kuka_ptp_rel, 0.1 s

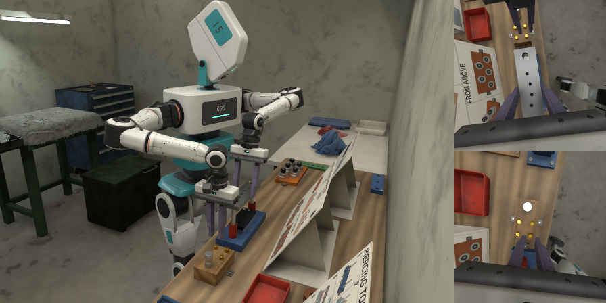R joints 97 59 -105 100 -88 80 -69, 465 -321 103, 0 0 -100, -94 -33 0, 25. L joints 102 -1 -99 87 99 -70 16, 410 -131 162, 7 -20 -98, -95 -32 0, 56. Torso joints 392. Base. Camera 1110 -936 687, -66 67 -33, 71 71 2

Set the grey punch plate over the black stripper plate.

R: PTP_REL {A1 -0.25, A2 -0.04, A3 -0.06, A4 -0.01, A5 -0.16, A6 -0.24, A7 0.06}
L: PTP_REL {A1 -0.24, A2 -0.08, A3 -0.17, A4 -0.06, A5 -0.23, A6 0.19, A7 0.03}
L: GRIP(45.7)
